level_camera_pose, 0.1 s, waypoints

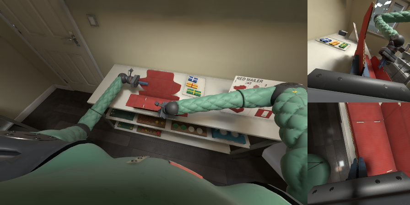R 46 706 414, -34 85 39, 21 -34 92, 3. L -59 600 621, 97 5 -23, -22 -9 -97, 3. Base. Head 12 54. Camera 760, 0 82 58, 100 0 0
R511677354466585539521466592003 L485650405597505477478491403003 B500500500 E500500

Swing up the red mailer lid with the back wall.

R512677354466585539522466592002 L486651410597505477478493403017 E503495
